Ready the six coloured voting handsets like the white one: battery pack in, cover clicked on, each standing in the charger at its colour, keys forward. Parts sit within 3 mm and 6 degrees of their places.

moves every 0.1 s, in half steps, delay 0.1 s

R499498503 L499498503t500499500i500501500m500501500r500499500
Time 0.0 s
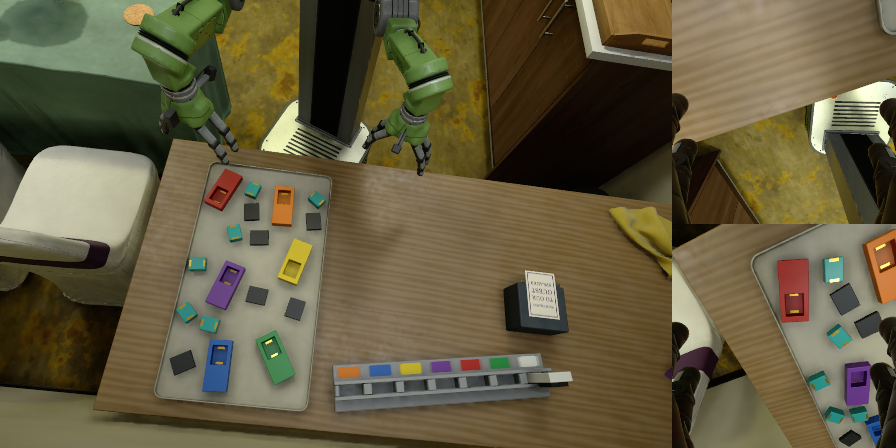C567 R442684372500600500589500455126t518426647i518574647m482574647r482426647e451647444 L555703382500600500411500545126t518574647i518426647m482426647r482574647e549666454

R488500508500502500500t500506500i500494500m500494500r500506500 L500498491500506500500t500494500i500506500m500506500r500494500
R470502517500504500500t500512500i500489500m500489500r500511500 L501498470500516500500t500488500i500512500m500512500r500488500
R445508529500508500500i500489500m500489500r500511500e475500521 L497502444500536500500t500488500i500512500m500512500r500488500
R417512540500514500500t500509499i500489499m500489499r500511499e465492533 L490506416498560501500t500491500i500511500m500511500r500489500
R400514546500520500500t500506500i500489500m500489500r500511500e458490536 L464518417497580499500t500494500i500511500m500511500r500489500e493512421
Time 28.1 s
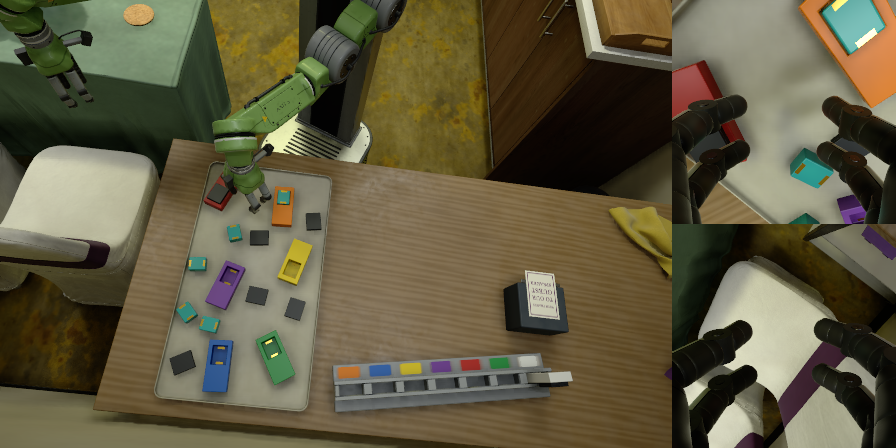C567 R366695406500600500549500413042t518471647i518529647m482529647r482471647e417648463 L470727359499600499564500423051t519533646i518467646m482467646r482533646e516670422

L617502474501562497500
L615504475501560497500
L612506474501554497500
L604508476500546500500
L581512483500532500500
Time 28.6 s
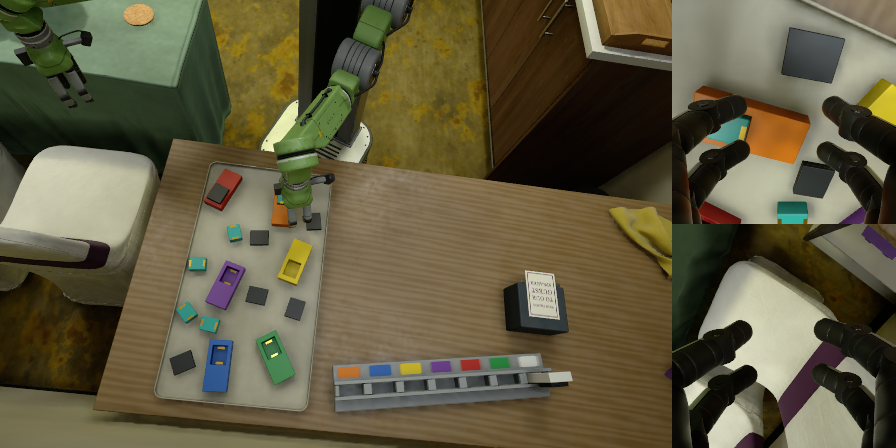C567 R366695406500600500549500413042t518471647i518529647m482529647r482471647e417648463 L500728351499600500517500401051t519533646i518467646m482467646r482533646e530676423

L555510489499520498500
L527506496
hold
hold
hold
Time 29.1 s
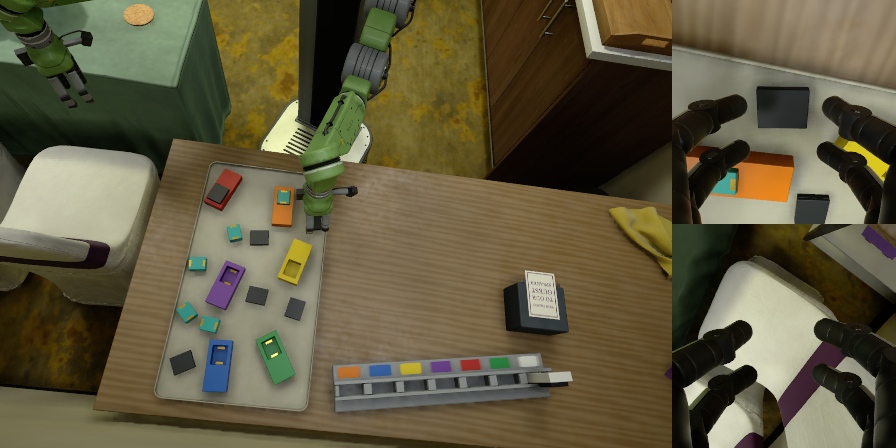C567 R366695406500600500549500413042t518471647i518529647m482529647r482471647e417648463 L507730350500600500508500400051t519533646i518467646m482467646r482533646e532677422

hold
hold
hold
L501500502
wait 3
L500518504
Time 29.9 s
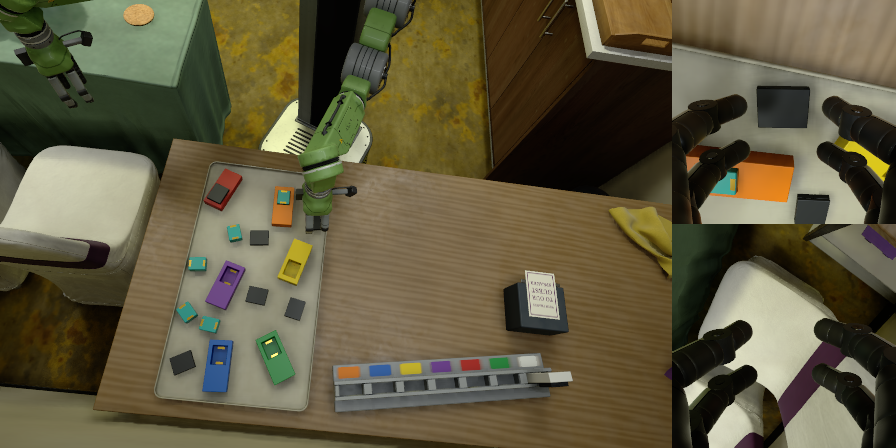C567 R366695406500600500549500413042t518471647i518529647m482529647r482471647e417648463 L507730350500600500508500400051t519533646i518467646m482467646r482533646e532677422

L500538504501498502500
L500546504
L501538502500500500500t500497500i500502500m500502500r500498500
L501524502t500498500
L502510504t500495499i500508499m500507499r500492499
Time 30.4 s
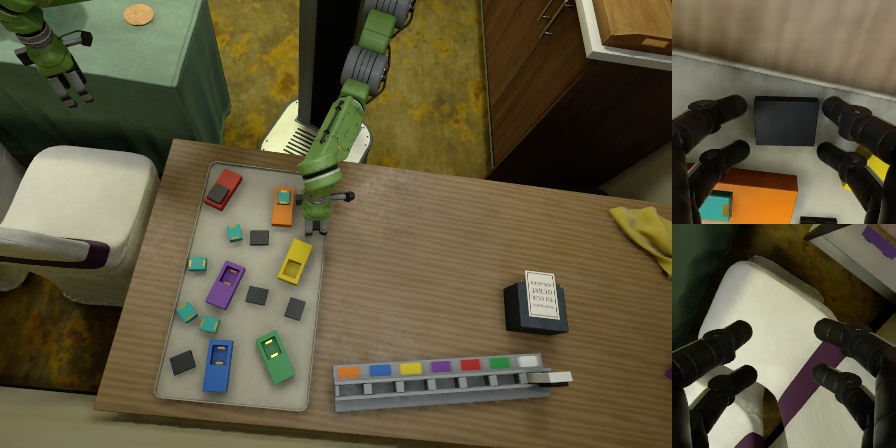C567 R366695406500600500549500413042t518471647i518529647m482529647r482471647e417648463 L506740350500600501509501400049t519532646i518467646m482467646r482533646e532680423

L502502504t500497500i500503500m500503500r500496500
Li500504500m500503500r500496500
Lt500494499i500508499m500508499r500492499
Lt500491497i500513497m500513497r500487497
Lt500491498
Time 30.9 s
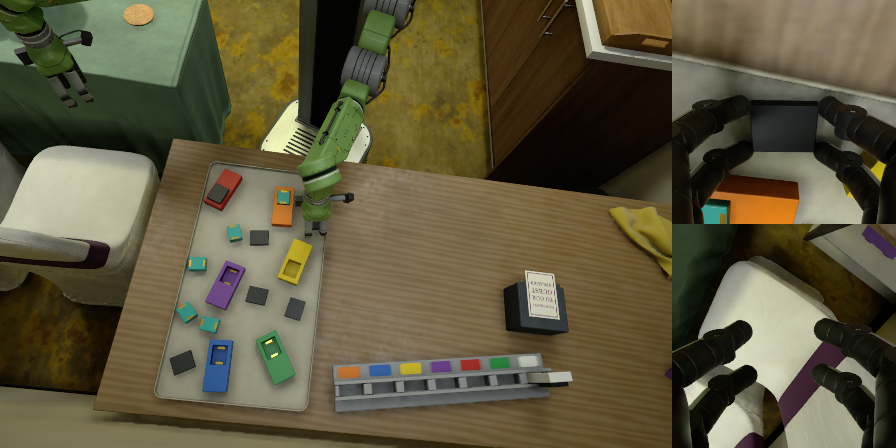C567 R366695407500600500549500413042t518471647i518529647m482529647r482471647e417648463 L506740350500600500509500400044t519530646i518469646m482470646r482530646e533680423

hold
L501498502
L501480502
L498460505500502500500
L477446520500506500500
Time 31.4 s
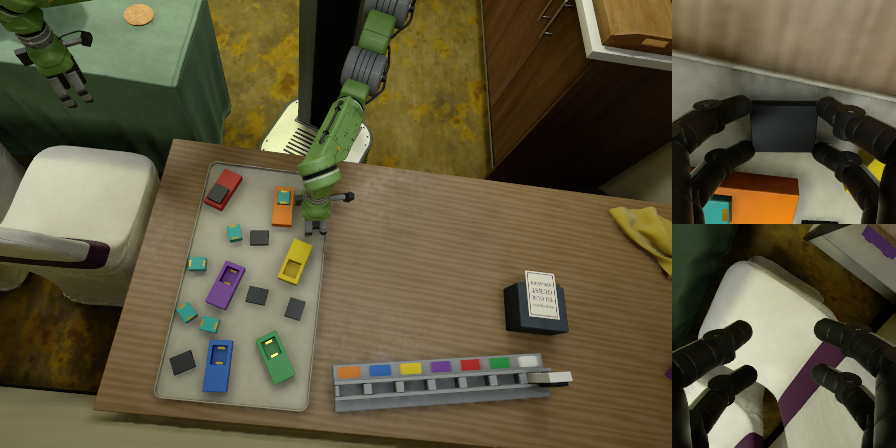C567 R366695406500600500549500413042t518471647i518529647m482529647r482471647e417648463 L506735351500600500508500400043t519529646i518470646m482471646r482530646e532679423

L450446540500510500500
L427468556500514500500
L419494562500514500500
L432506551502510499500
L455508535503506501500
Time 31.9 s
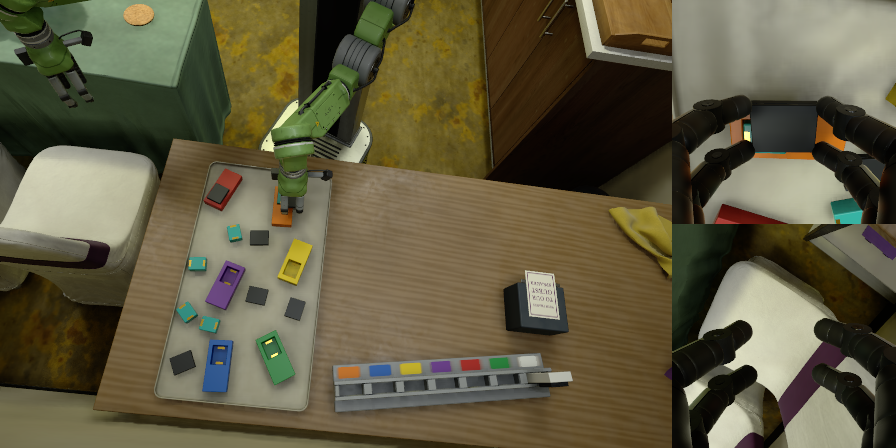C567 R366695407500600500549500413042t518471647i518529647m482529647r482471647e417648463 L489730363501600499498499400043t519529646i518470646m482471646r482530646e527679430

L477506518
L495502507
hold
hold
L504512498498502501500
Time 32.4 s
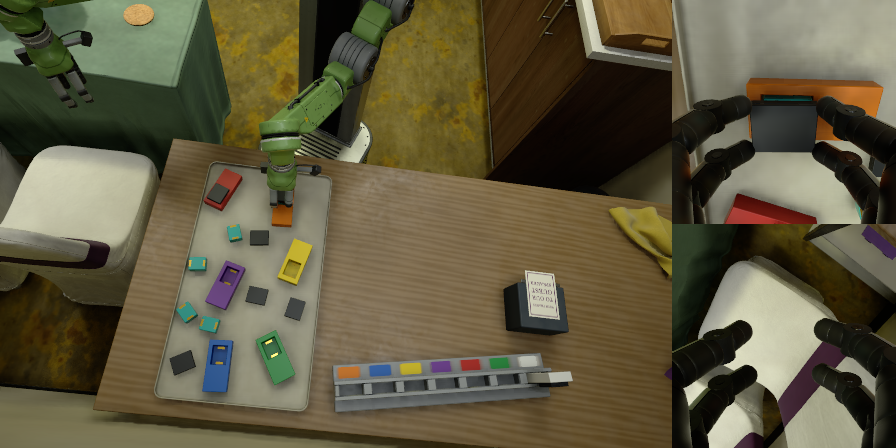C567 R366695406500600500549500413042t518471647i518529647m482529647r482471647e417648463 L486731365500600500497500400043t519529646i518470646m482471646r482530646e526679431

L504524498
L504526500500502500500
L504516500
L503508501
L503504501
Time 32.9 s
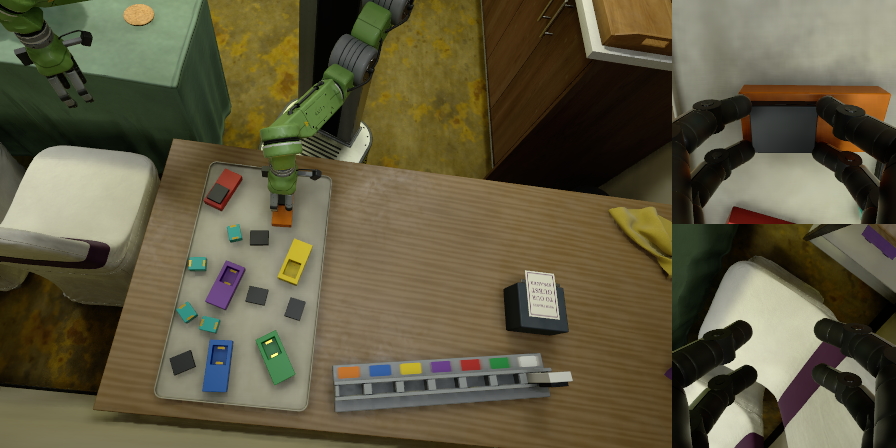C567 R366695407500600500549500413042t518471647i518529647m482529647r482471647e417648463 L486735365500600500496500400043t519529646i518470646m482471646r482530646e526680431

L503496501
L504486503
L503484501498500501500
hold
hold
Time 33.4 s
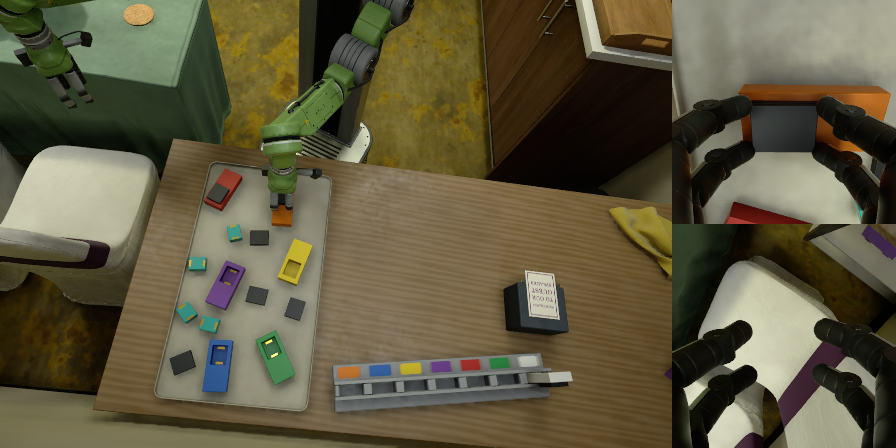C567 R366695406500600500549500413042t518471647i518529647m482529647r482471647e417648463 L486733365500600500496500400043t519529646i518470646m482471646r482530646e526680431

hold
hold
R503500505500502500500 L501500502i500511498m500511498r500489498
R504502522500508500500 L501506502t500496499i500505499m500505499r500495499
R505506547500520500500 L501510502t500501500i500500501m500500501r500499500
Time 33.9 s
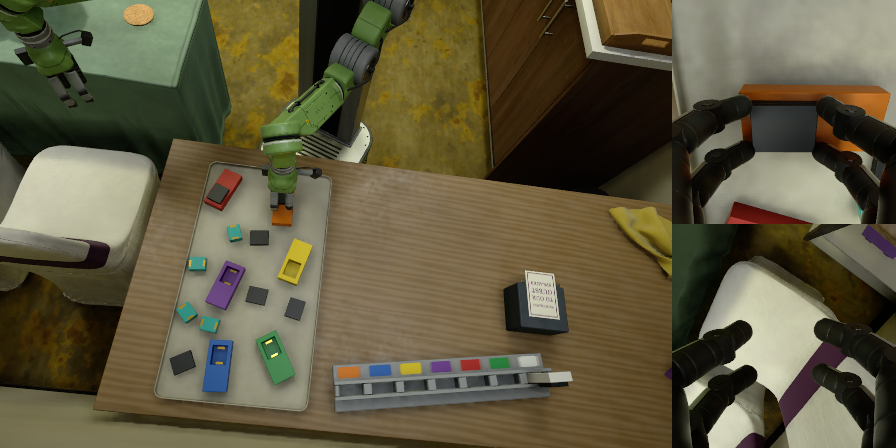C567 R366696408500600500546500411042t518471647i518529647m482529647r482471647e417649465 L486734365500600500496500400043t519529646i518470646m482471646r482530646e526680431

R505510580500538500500 Li500499500m500499500r500501500
R509514605500554500500 Lt500502500i500499500m500499500r500502500
R509518618500568500500 Lt500502500i500498500m500498500r500502500
R509520623501578497500 Lt500503500i500497500m500497500r500503500
R509520623501588497500e534526570 L503498501t500503500m500496500r500503500e498498496
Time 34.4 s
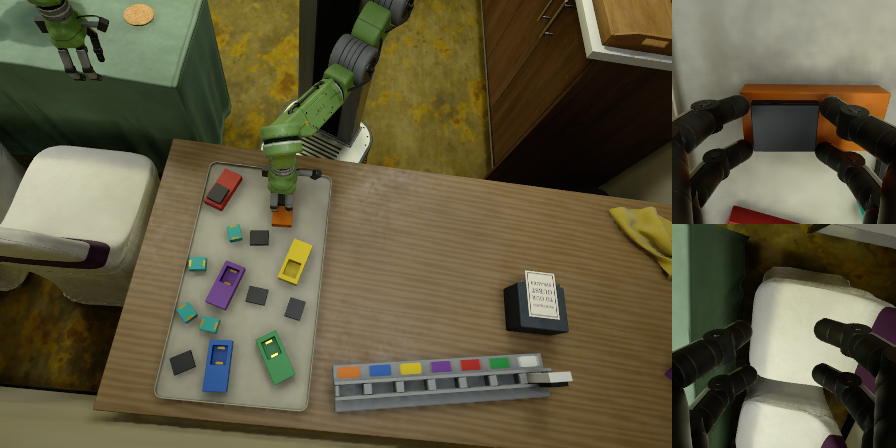C567 R367700435499600499496498400042t518471647i518529647m482529647r482471647e426655484 L486735365500600500496500400049t519532646i518468646m482468646r482533646e526680431

R508520621502594499500e533538564 L503492501t500497500i500503500m500503500r500498500e499496498
R508522621504596498500 L503474501t500497500r500496500e498492496
R508520621503598496500 L501452502499494503500t500493499i500509499m500510499r500491499
R509520618501600497500 L498434505497464512500t500498500i500502500m500502500r500497500
R510520620502602499500 L496424511497430521500t500497500i500504500m500504500r500496500
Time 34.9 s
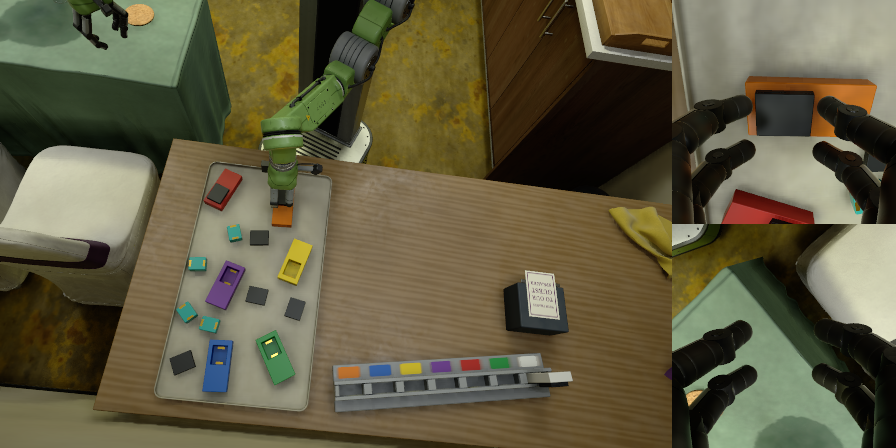C567 R369706466500600499420499440042t518471647i518529647m482529647r482471647e436662500 L486726365496600498507498400040t519528646i518473646m482473646r482528646e527678432

R509520618502600499500 L493426512499412530500t500501501i500498501m500498501r500501501
R508520616502600499500 L489436514503406534500
R509520618502600499500 L485444519509404536500
R509520618502600499500 L483446520514406538500
R510520620502598499500 L481444520517410540500
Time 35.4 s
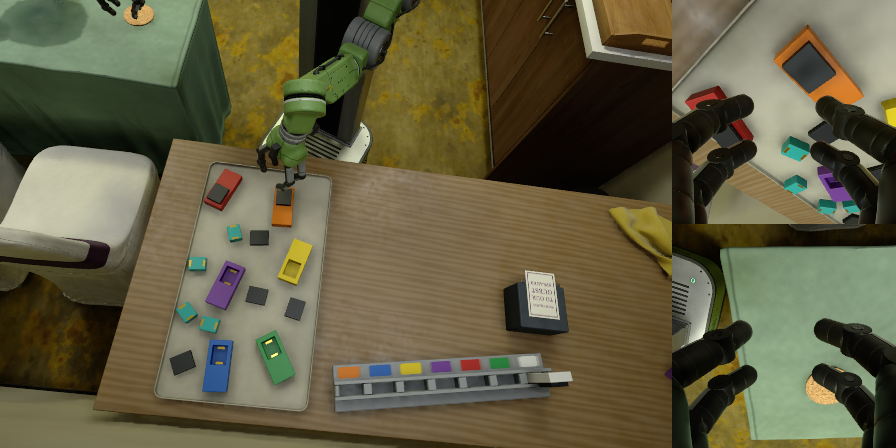C567 R371711497500600499404500528042t518471647i518529647m482529647r482471647e445667509 L482709369472595488578515440042t519529647i518471647m482472647r482529647e534674441

R510520620502594499500 L481444520519418540500
R517520621502588499500 L485450519518436533500
R531520614502582499500 L487460515514456524500
R555516591503574501500 L493476508509476514500
R575512563503564501500
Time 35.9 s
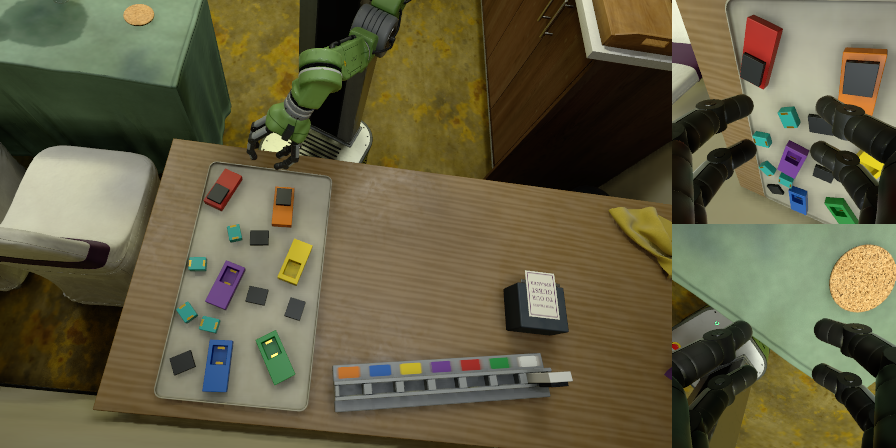C567 R378716527500600499453501588042t518471647i518529647m482529647r482471647e452669513 L477697373456588481590542489042t519529647i518471647m482472647r482529647e538672447

R574506528502546499500
R559502502502528499500
R533500495502512499500
hold
hold
